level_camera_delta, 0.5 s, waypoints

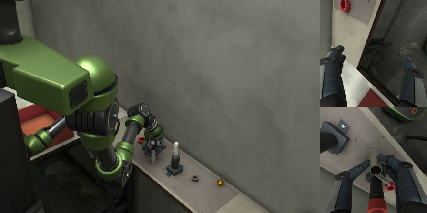R 14 1127 1302, 0 100 -1, -100 0 -1, 14, tips 0 -15 145, 12 17 147, -12 14 147. L -245 1124 1363, 37 84 39, -38 52 -76, 126, tips 0 75 145, 12 -74 147, -12 -74 147. Base. Camera 2027, 2 55 83, 100 -4 0

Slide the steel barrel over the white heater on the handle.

R524413487500500502486t500508497i500493497m500492497 B500500500
